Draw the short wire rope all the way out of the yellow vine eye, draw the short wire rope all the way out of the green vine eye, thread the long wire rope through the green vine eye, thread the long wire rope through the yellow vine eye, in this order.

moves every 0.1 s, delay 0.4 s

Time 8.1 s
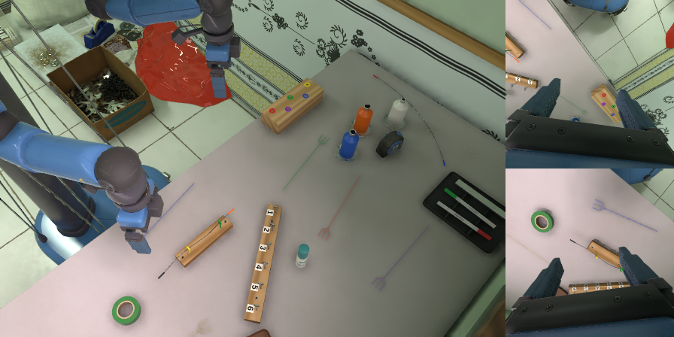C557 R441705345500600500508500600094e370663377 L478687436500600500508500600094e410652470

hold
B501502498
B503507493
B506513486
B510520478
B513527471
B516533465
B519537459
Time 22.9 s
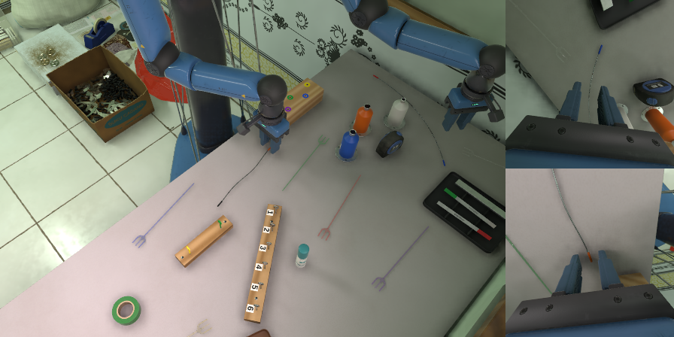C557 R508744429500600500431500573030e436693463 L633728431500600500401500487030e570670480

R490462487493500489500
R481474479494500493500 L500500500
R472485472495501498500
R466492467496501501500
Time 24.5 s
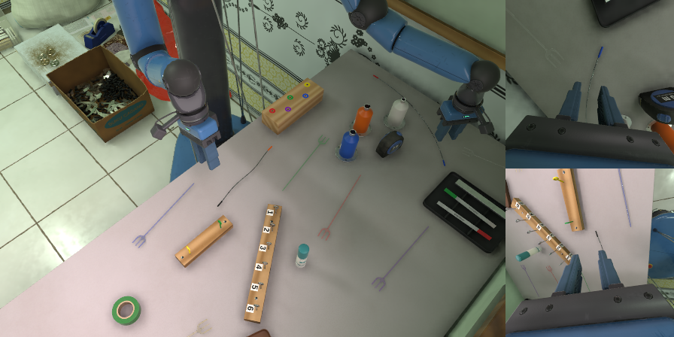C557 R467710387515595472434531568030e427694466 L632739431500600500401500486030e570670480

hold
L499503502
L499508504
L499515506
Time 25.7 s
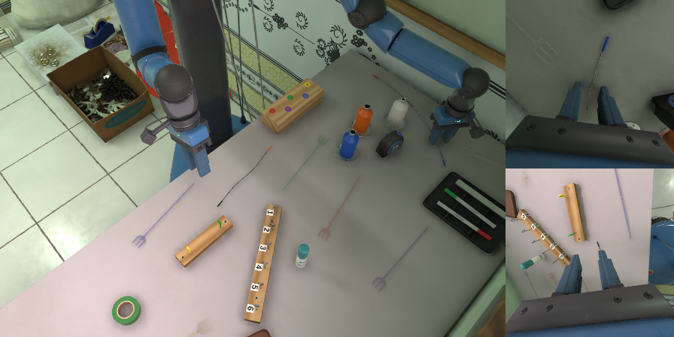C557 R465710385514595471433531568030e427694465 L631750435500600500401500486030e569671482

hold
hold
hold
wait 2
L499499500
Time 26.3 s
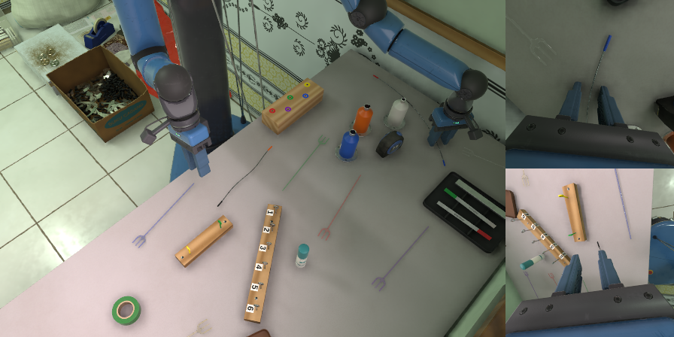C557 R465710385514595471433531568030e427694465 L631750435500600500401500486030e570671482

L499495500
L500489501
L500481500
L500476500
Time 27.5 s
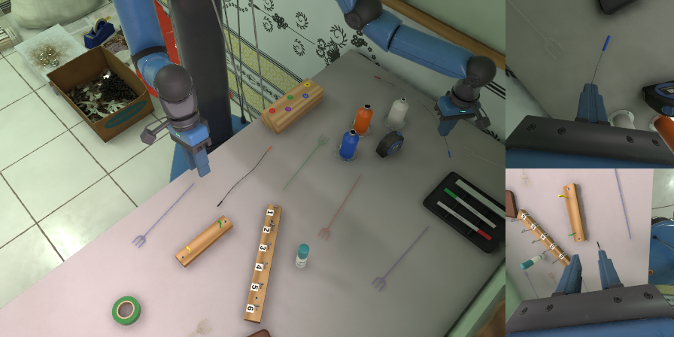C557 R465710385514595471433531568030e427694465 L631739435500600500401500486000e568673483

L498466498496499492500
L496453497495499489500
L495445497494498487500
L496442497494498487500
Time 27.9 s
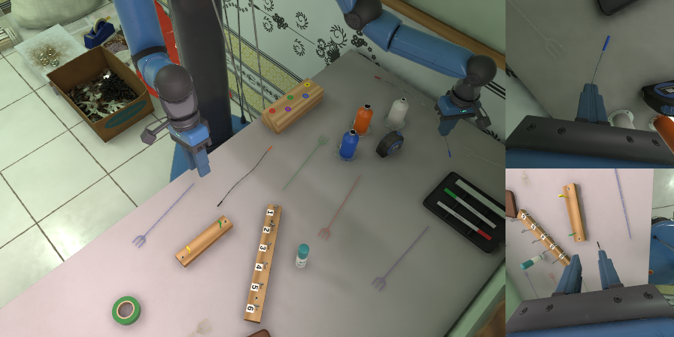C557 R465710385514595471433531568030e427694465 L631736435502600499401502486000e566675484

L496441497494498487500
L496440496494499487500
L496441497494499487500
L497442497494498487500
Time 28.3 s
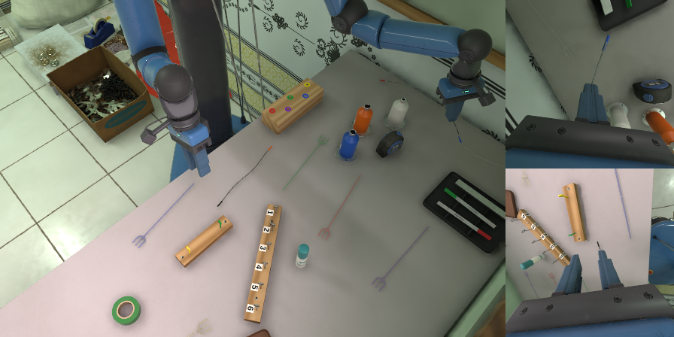C557 R465710385514595471433531568030e427694465 L629715433520598491403518482000e558680488

L496447497494498488500
L497455498495499490500
L498469498497499493500
L499482499499499496500
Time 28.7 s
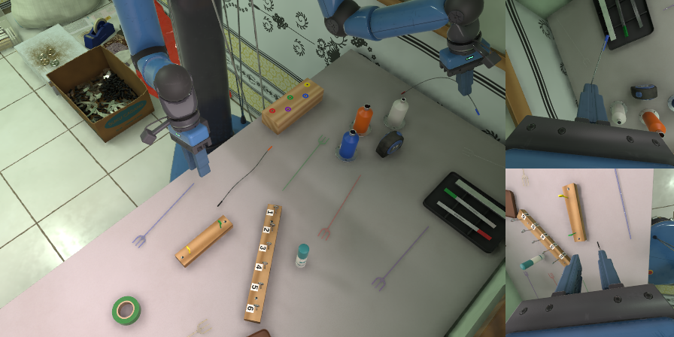C557 R465710385514595471433531568030e427694465 L627685432542589481410537477000e556681486

L500492500499500498500
hold
L500500500
hold
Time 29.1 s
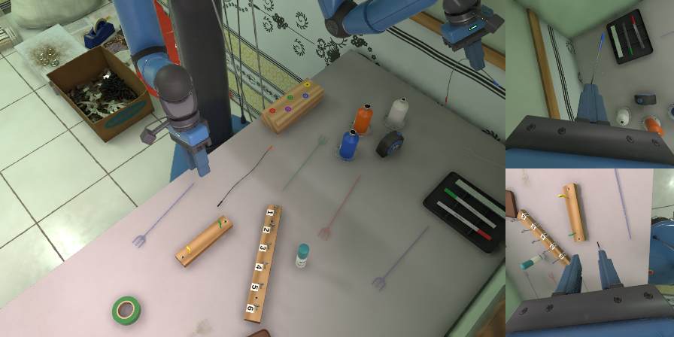C557 R465710385514595471433531568030e427694465 L626671431552583477415546473000e556679484

hold
hold
hold
hold
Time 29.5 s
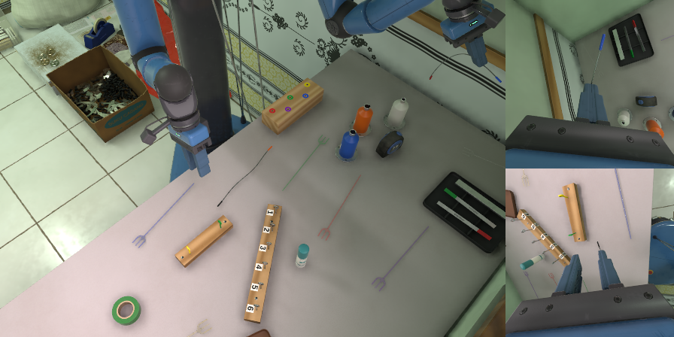C557 R465710385514595471433531568030e427694465 L626670431552582477416546473000e556679484

L500499500
hold
hold
hold
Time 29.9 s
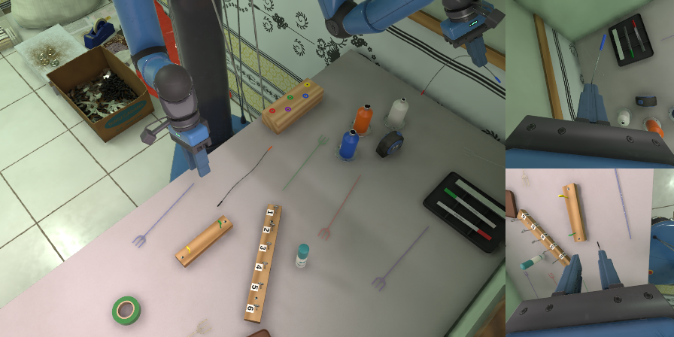C557 R465710385514595471433531568030e427694465 L626670431552582477416546473000e556679484

hold
B500497500
B499491500
B499483500
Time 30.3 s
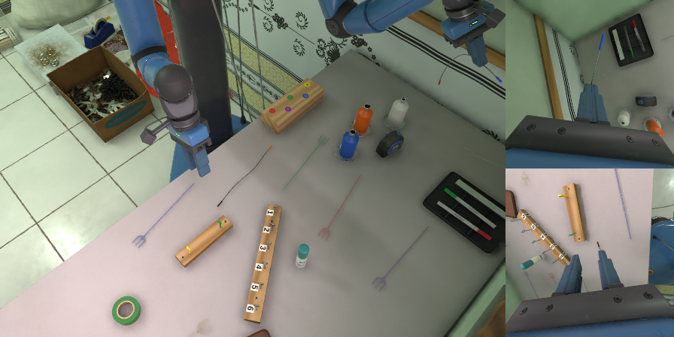C557 R465710385514595471433531568030e427694465 L626669431552582477416546473000e556679483

B498475500
B498467500
L496498498 B497461499
B497456499
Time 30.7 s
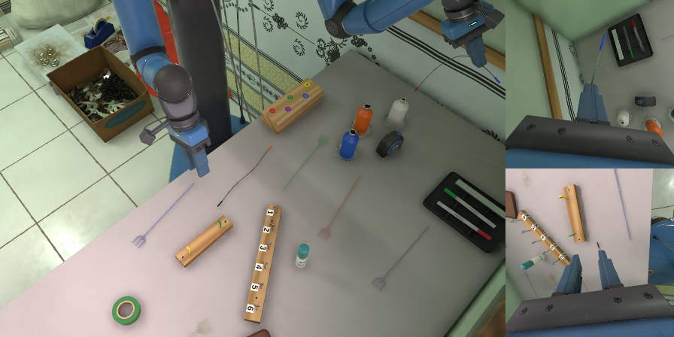C557 R463710384514595471433531568030e424694464 L625670430552582477415546473000e553679482

B497451500
B497447500
B496444500
R499500499 B496442500
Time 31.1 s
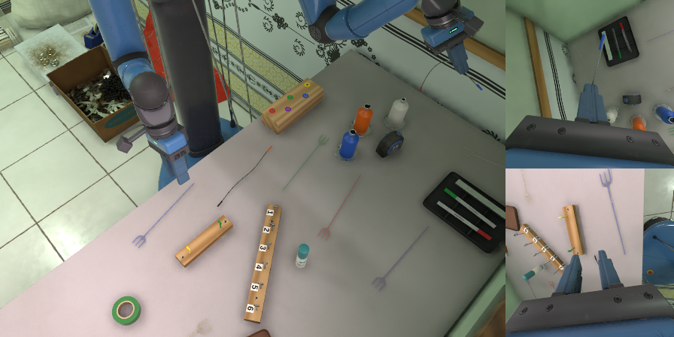C557 R448710378514595471434531568030e408694457 L610670423552582477415546473000e537679475

B496441500
B496442500
B496443500
B496446499
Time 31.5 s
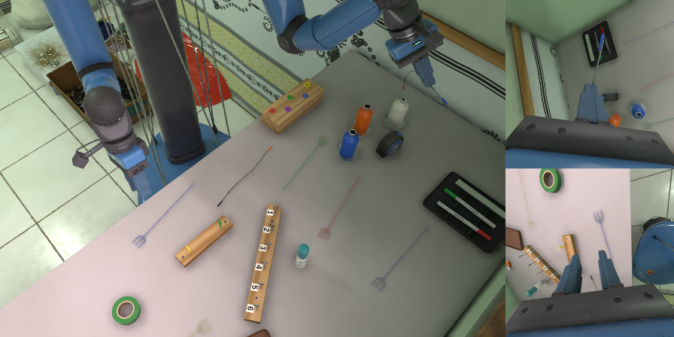C557 R426710368514595471433531568030e386694446 L588670413552582477415546473000e515679465

B497450499
B497455500
B497460500
B498466500
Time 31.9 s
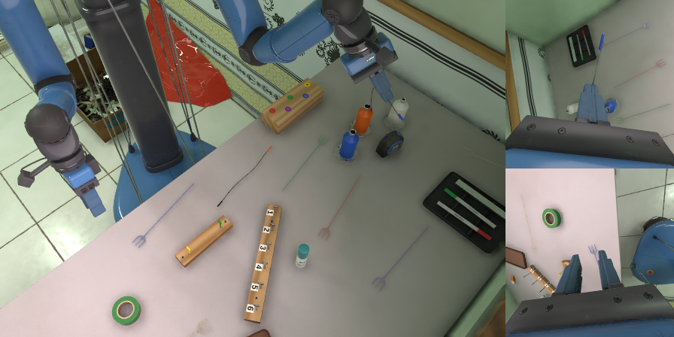C557 R402710357514595471434531568030e362694436 L564669402552582477416546473000e491679454

B499473500
B499481500
B499489500
hold
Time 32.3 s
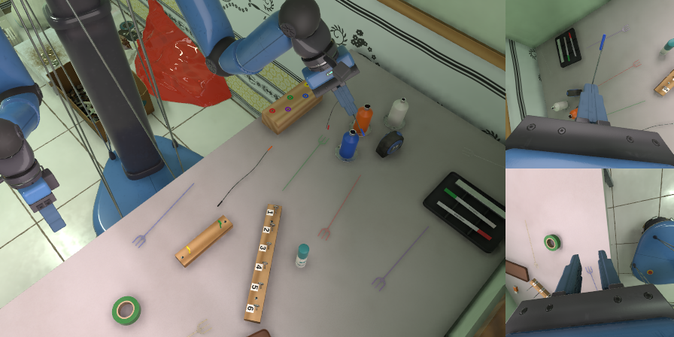C557 R384710349514595471434531568030e346694428 L545669394553582477416547474000e475679446

hold
hold
hold
hold
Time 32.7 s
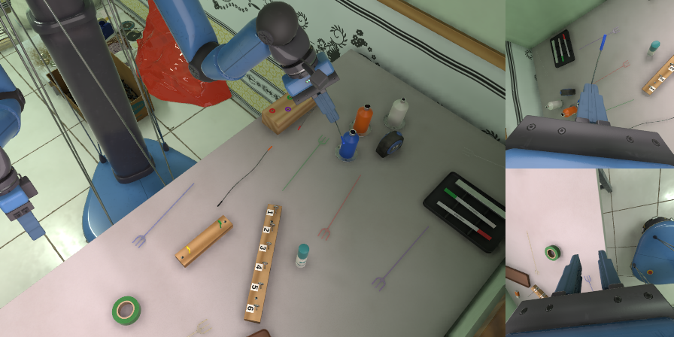C557 R377710345514595471434531568030e341694426 L539669391553582477416547473000e470679444

hold
hold
hold
hold
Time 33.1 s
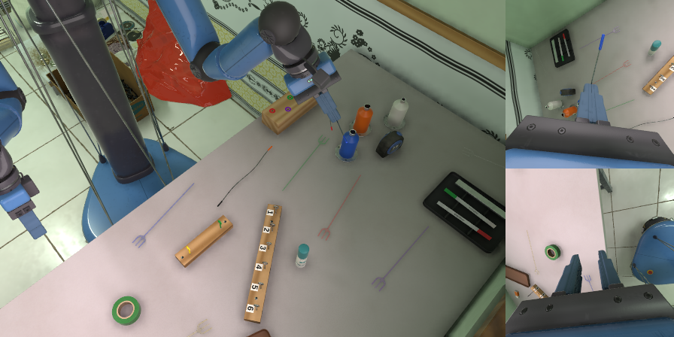C557 R378710346514595471434531568030e341694426 L540670391552582476415546473000e470679444

hold
hold
L495498502502503498500
L490495504504507495500
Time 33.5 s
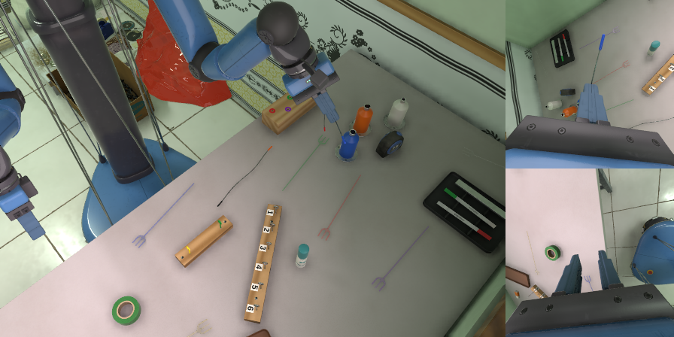C557 R378710346514595471434531568030e341694426 L539670391552582477415546473000e470679444

L483492507507513490500
L477489511511518487500
L473489512513520486500
L472491511513521486500
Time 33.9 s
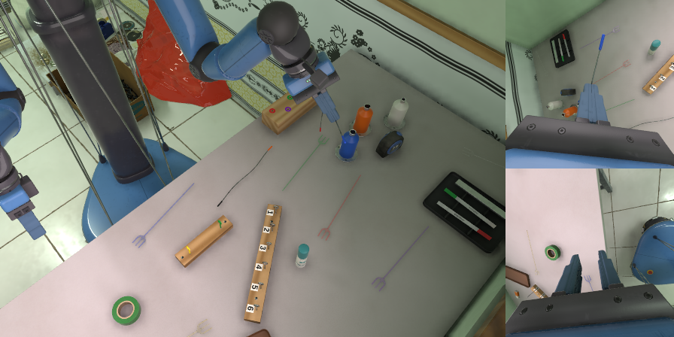C557 R378710346514595471434531568030e341694426 L538669392553581476416549477000e468680445

L472502510515521488500
L474516508516520492500
L477530502513515499500
L480540496509510504500
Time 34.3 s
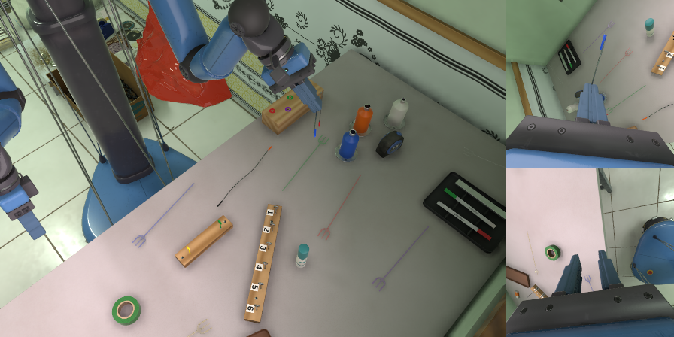C557 R378710346514595471434531568030e341694426 L527665396562574473425566510000e459685450

L482546492506506506500
L483548490504504508500
L484549489503503509500
L484550489503503509500
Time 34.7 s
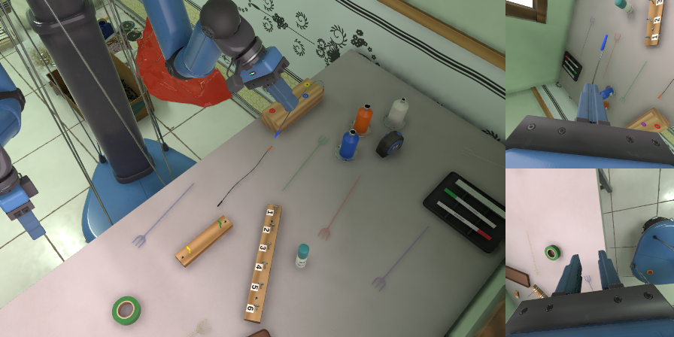C557 R378710346514595471434531568030e341694426 L516674398560575472438566542000e449690459

L483549490503504508500
L483549490502504508500
L483549490502503509500
L484548490503503509500
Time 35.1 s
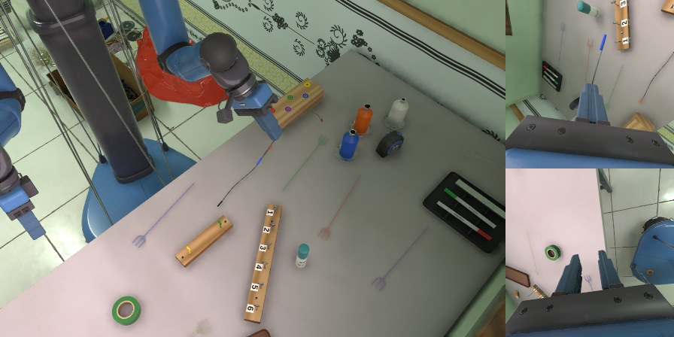C557 R378710346514595471434531568030e341694426 L509696394549583474433555550000e444692465

L484543490503503507500
L484538489502503506500
L486527489501502504500
L488516490
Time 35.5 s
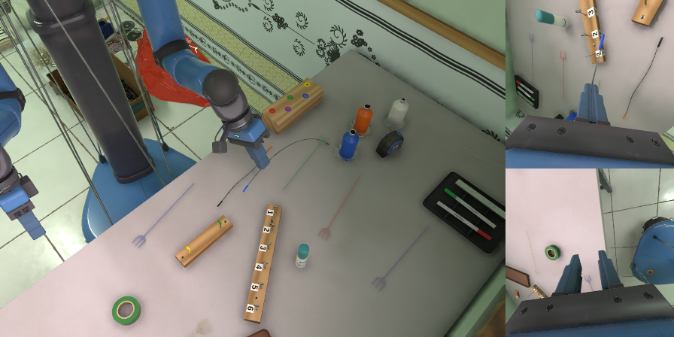C557 R378710346514595471434531568030e341694426 L501718389536590475429544556000e442693468

L491509493
L494505495
hold
hold
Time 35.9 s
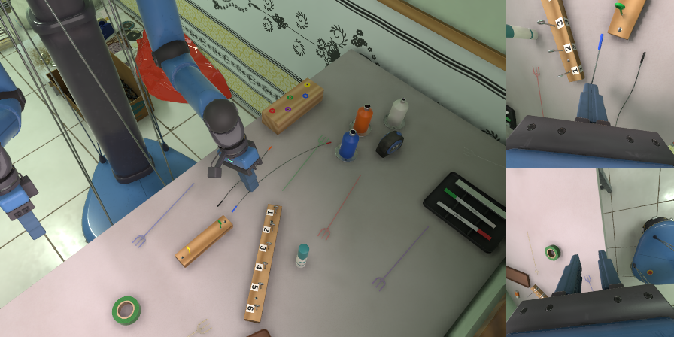C557 R378710346514595471434531568030e341694426 L495733384529593477428537559000e441693467

hold
hold
hold
L500499501
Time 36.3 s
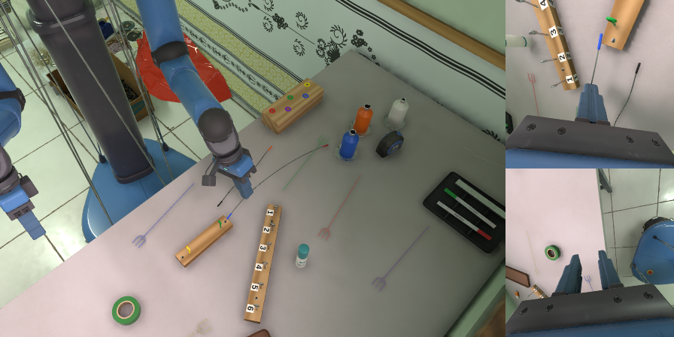C557 R378710346514595471434531568030e341694426 L493735382529593477429537559000e441693467

hold
hold
hold
L499500499
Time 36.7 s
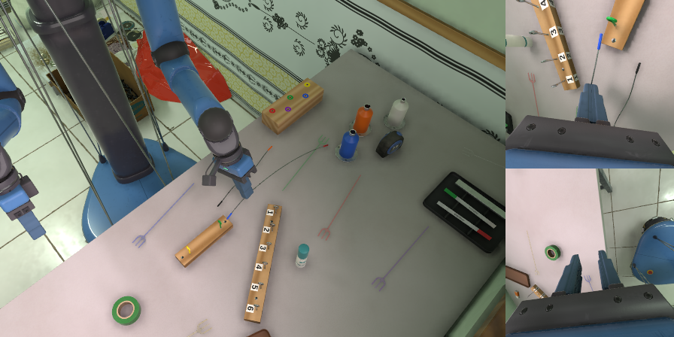C557 R378710346514595471434531568030e341694426 L493735382529593477428537559000e441693467

L497500499500501501500
L495501499
L495501499
L496500499
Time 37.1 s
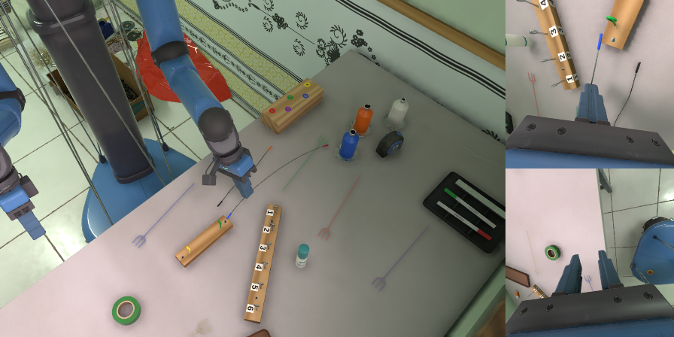C557 R378710346514595471434531568030e341694426 L493735382529593477428537559000e441693467

L497500498500501500500
L496500497
L496500496
L496500496
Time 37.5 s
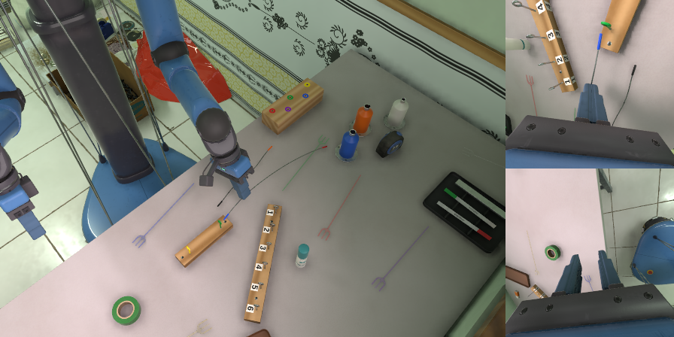C557 R378710346514595471434531568030e341694426 L491735382528593476429536560000e441693467

L496500496
L495500494
L493501492
L492501490
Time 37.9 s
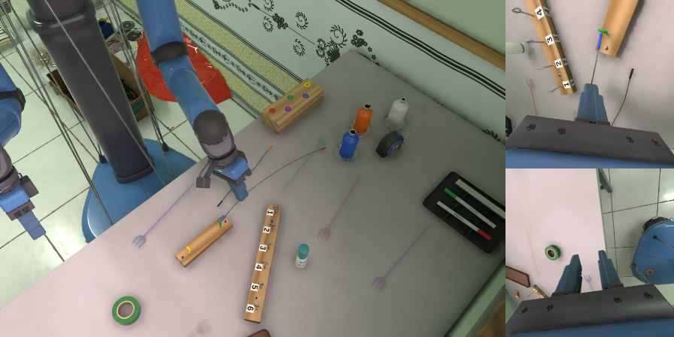C557 R378710346514595471434531568030e341694426 L489735380527593476429536561000e441693466

L491501488
L490501487
L489501486
L489501487
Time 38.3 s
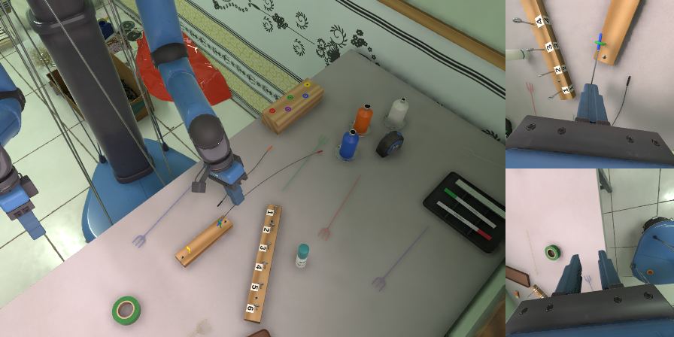C557 R378710346514595471434531568030e341694426 L486736377527593476429536561000e441692464

L489501488
L491500490
L493500492
L496500495
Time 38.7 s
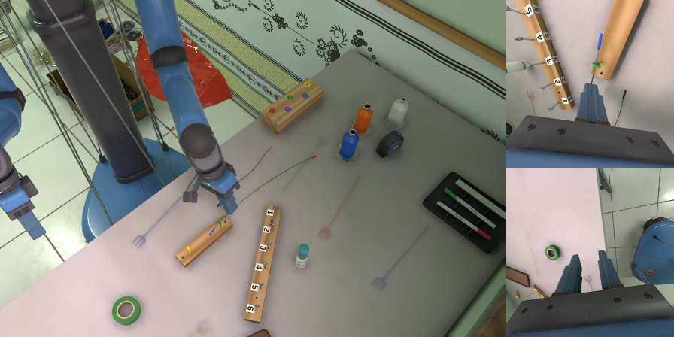C557 R378710346514595471434531568030e341694426 L482736371527593476429536561000e441692460

hold
hold
hold
L500499501500500500536
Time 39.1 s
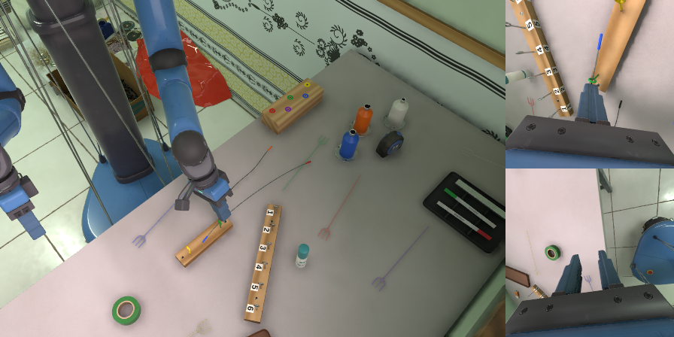C557 R378710346514595471434531568030e341694426 L478737367527593476429536561000e441691457

hold
L500500500
hold
hold
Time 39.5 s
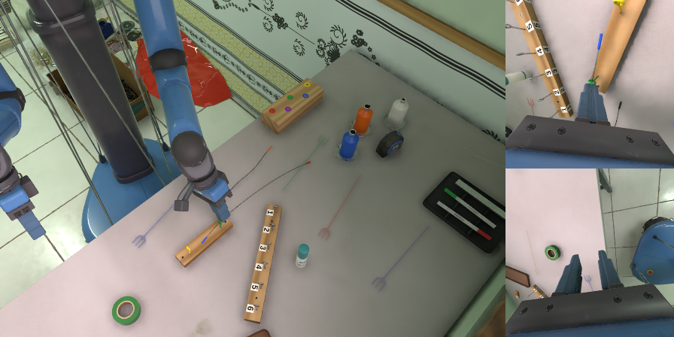C557 R378710346514595471434531568030e341694426 L478736367527593476429536561000e441691457

hold
L499501498500502500500
L497505493500505500500
L494506489500506500500
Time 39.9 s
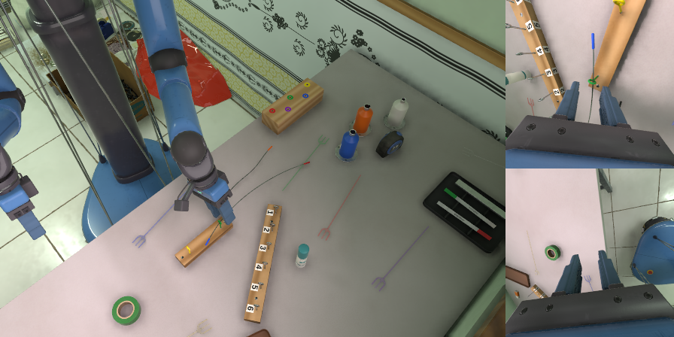C557 R378710346514595471434531568030e341694426 L478737367527593476429536561036e441691457

L490505486500506500500
L489504487500504500500
L491501490
L494500495
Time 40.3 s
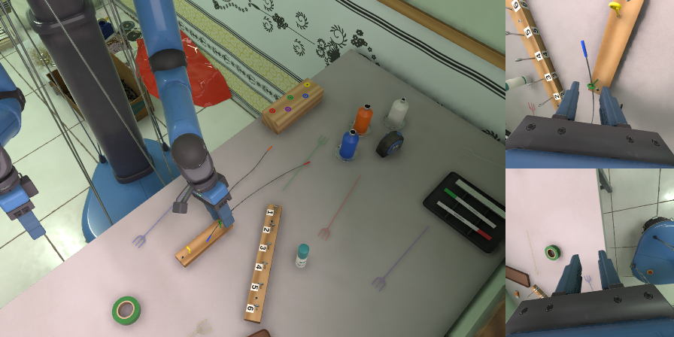C557 R378710346514595471434531568030e341694426 L477738364526593475433536565036e441691456

L497500499
hold
hold
L500500500500501500464
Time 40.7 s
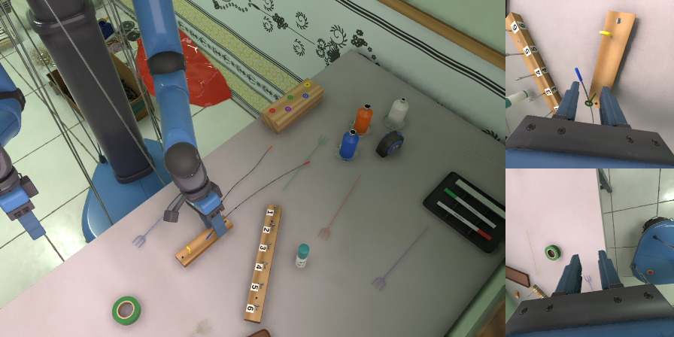C557 R378710346514595471434531568030e341694426 L473739360525593474435536567036e441690453

hold
hold
hold
hold
hold
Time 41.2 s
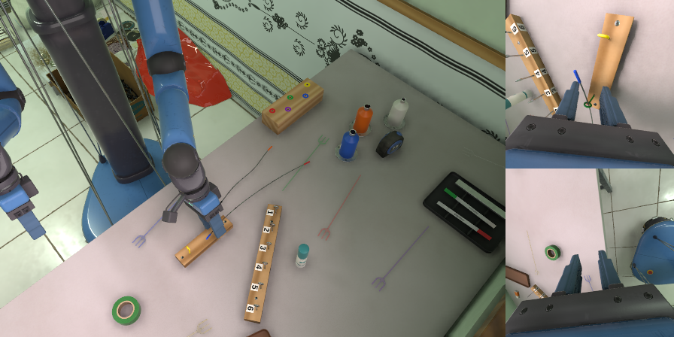C557 R378710346514595471434531568030e341694426 L473739360525593474436536568036e441690453

hold
hold
hold
hold
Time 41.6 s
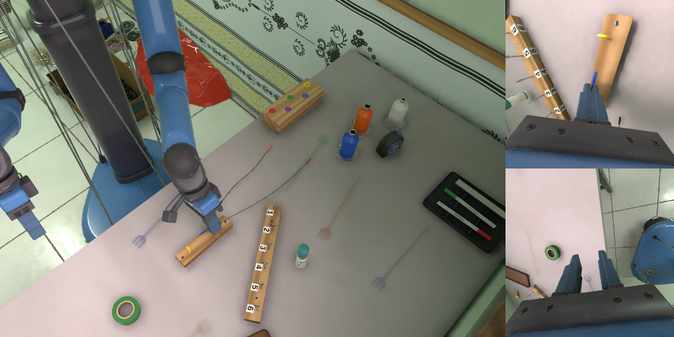C557 R378710346514595471434531568030e341694426 L473739360525593474436536568000e441690453

L498500498502499498500
L496502495503497496500
L495502494504497495500
L495502494505497495500
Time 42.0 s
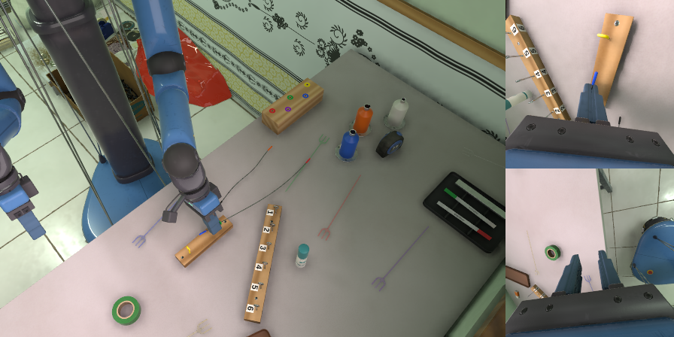C557 R378710346514595471434531568030e341694426 L473739360525593474436536568000e441690453

L494502494504497496500
L494502494503498496500
L494501494502499497500
L494500495502499498500
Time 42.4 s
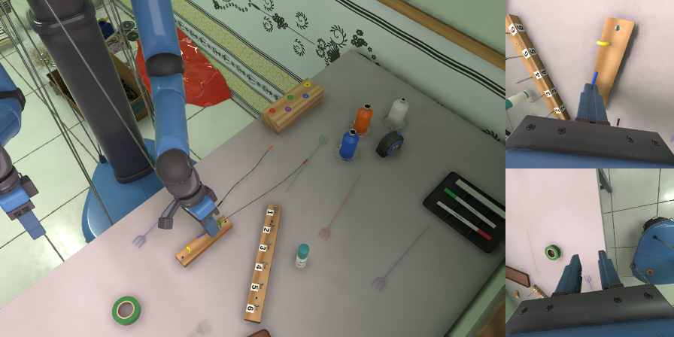C557 R378710346514595471434531568030e341694426 L471740358531593480435537567000e440688447

L495500495
L496500496
L496499497
L495499496
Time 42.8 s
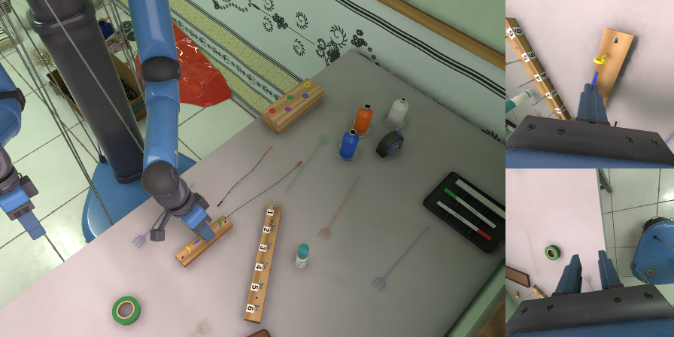C557 R378710346514595471434531568030e341694426 L469741355537592485435537567000e438686443

L493499494
L491499493
L491499492
L492499492
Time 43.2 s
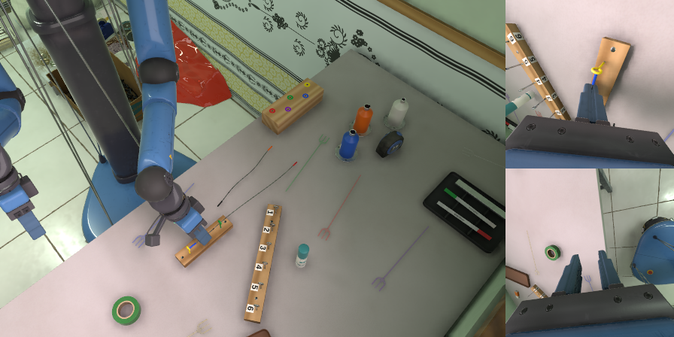C557 R378710346514595471434531568030e341694426 L467741353538592486435537567000e438685441

L495499495
hold
hold
hold
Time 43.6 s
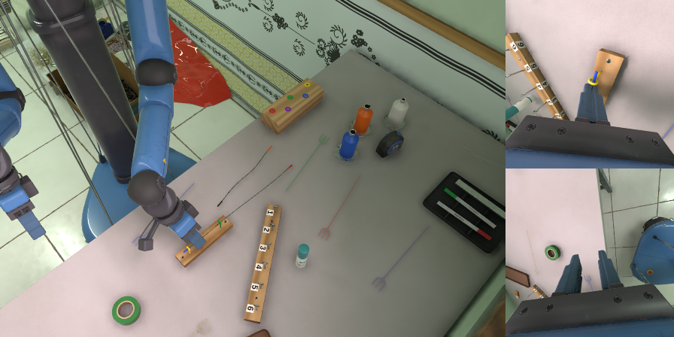C557 R378710346514595471434531568030e341694426 L463741350537592486435537567000e437684438

L500500500500500500534
hold
hold
hold
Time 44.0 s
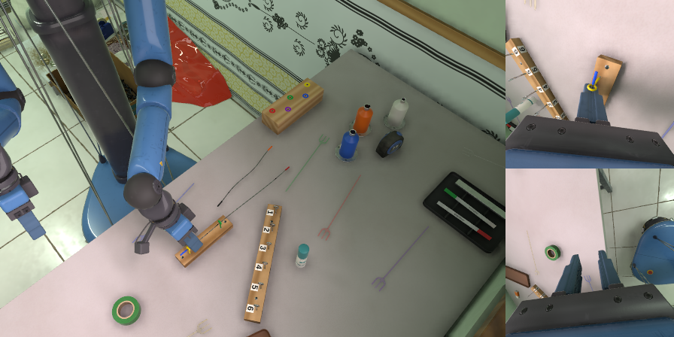C557 R378710346514595471434531568030e341694426 L462740349537592486435537567000e437684437

hold
L500499501
hold
L499499500497501503500
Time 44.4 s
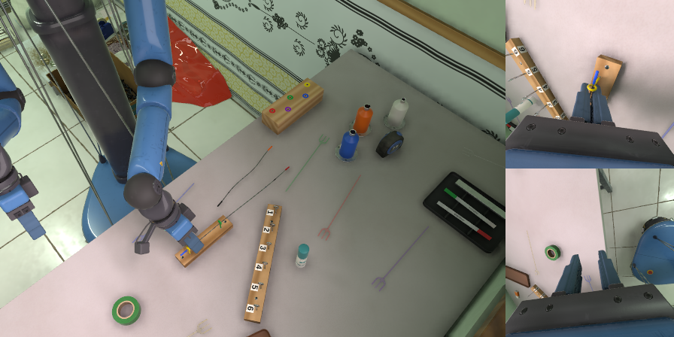C557 R378710346514595471434531568030e341694426 L462741349537592486435537567022e437684437

L499499499494503506500
L499498500493505507500
L498498500494505507500
L496498497496503505500
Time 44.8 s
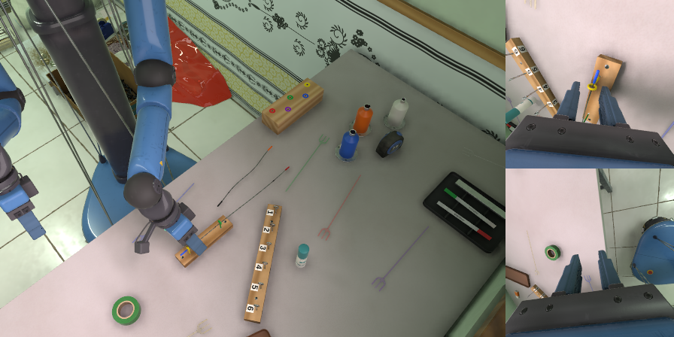C557 R378710346514595471434531568030e341694426 L462740349537592485435537567034e437684438

L492499493498501502500
L489500489
L487500487
L488500489
